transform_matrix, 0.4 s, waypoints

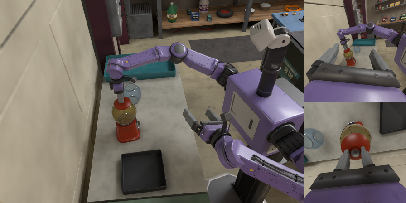R 624 -401 300, 0 0 -100, 25 97 0, 36. L 413 78 558, 7 -99 -7, -92 -4 -38, 94. Base. Camera 735 632 1222, -19 -70 -69, -95 32 -6
right matrix: -0.967 0.253 -0.002 0.624 0.253 0.967 0.004 -0.401 0.003 0.004 -1.000 0.300; gripper: 0.036
left matrix: -0.376 -0.924 0.072 0.413 -0.092 -0.040 -0.995 0.078 0.922 -0.381 -0.070 0.558; gripper: 0.094
base: 0.000 0.000 0.000

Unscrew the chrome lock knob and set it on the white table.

right matrix: -0.967 0.253 -0.002 0.625 0.253 0.967 0.004 -0.401 0.003 0.004 -1.000 0.301; gripper: 0.000
